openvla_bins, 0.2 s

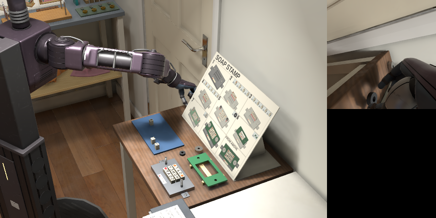R 116 -24 1987, 30 94 15, 83 -34 45, 18, tips 12 18 105, 13 60 105, 5 37 62, -9 34 55, -18 33 50. Base. Camera 1140, -3 -82 -57

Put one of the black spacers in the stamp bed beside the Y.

130 134 128 128 128 128 55 128 128 128 128 128 128 128 128 128 128 128 128 128 128 128 128 128 128
